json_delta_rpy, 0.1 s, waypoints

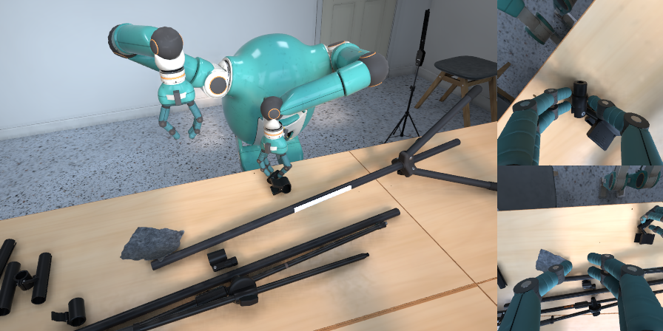R 421 -382 258, 0 0 -100, 0 100 0, 22, tips 0 -20 146, 12 19 146, -12 19 146. L 377 -114 30, -1 2 -100, 77 64 1, 24, tips 0 20 144, 12 -21 145, -12 -21 145. Camera 1230 -389 697, -80 18 -58, 25 97 -6

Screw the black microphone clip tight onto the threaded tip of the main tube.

{"right": {"position": {"x": 0.0, "y": 0.1, "z": 0.1}, "grip": 0.18, "thumb": {"thumb_x": 0.0, "thumb_y": -0.9, "thumb_z": 0.3}, "index": {"index_x": 0.0, "index_y": 0.5, "index_z": 0.4}, "middle": {"middle_x": 0.0, "middle_y": 0.5, "middle_z": 0.4}}, "left": {"position": {"x": 0.0, "y": -0.1, "z": -12.0}, "rotation": {"roll": -0.1, "pitch": -0.1, "yaw": 0.0}, "grip": 0.27, "thumb": {"thumb_x": 0.0, "thumb_y": 6.0, "thumb_z": 1.6}, "index": {"index_x": 0.0, "index_y": -4.7, "index_z": 0.9}, "middle": {"middle_x": 0.0, "middle_y": -4.7, "middle_z": 0.9}}}
